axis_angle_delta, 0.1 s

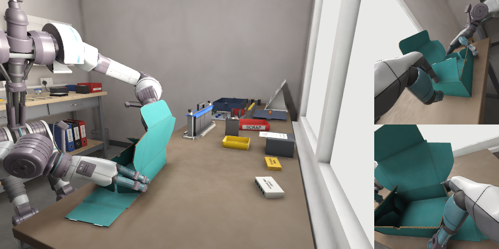R 686 -3 33, -18 75 -63, 98 19 -5, 119, tips 10 -25 143, 30 146 142, 8 144 147. L 621 205 85, 33 -25 -91, -72 56 -42, 15, tips 22 -28 153, 24 -73 151, 9 -54 93. Base. Camera 1187 -389 364, -53 81 -26, 83 55 0

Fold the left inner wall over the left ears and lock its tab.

right position: -0.2 0.9 -0.1; rotation: -0.49 -0.45 -0.75 1.2; thumb: 1.0 0.6 0.4; index: 0.3 -0.8 0.4; middle: 0.0 0.0 0.0
left position: 0.3 -0.8 -0.5; rotation: 0.19 0.24 -0.95 10.5; gripper: 2.0; thumb: -0.1 -0.1 0.1; index: -0.2 -1.0 0.3; middle: 0.0 0.0 0.1
base: 0.0 0.0 0.0
